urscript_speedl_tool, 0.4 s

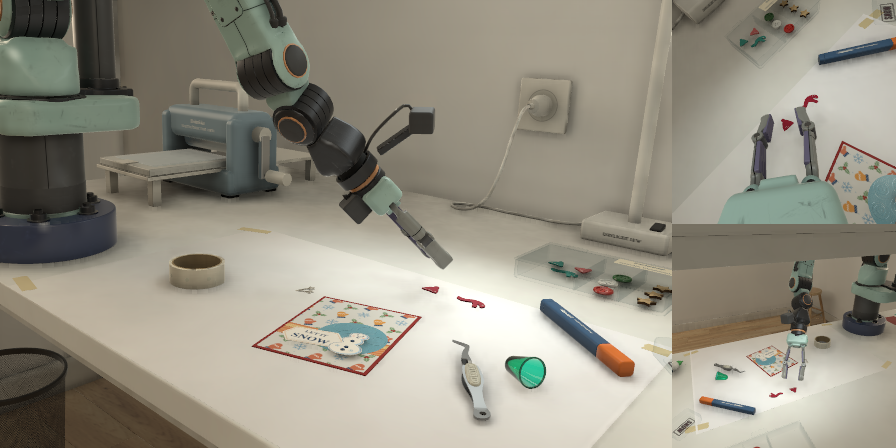R 110 200 678, 69 70 16, 23 -1 -97, 30. Camera 250, 1 25 97, 100 -4 0

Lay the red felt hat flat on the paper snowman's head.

speedl(in_tool([-0.016, -0.001, 0.017, 0.02, 0.01, 0.00]), a=5)
rq_move(173)
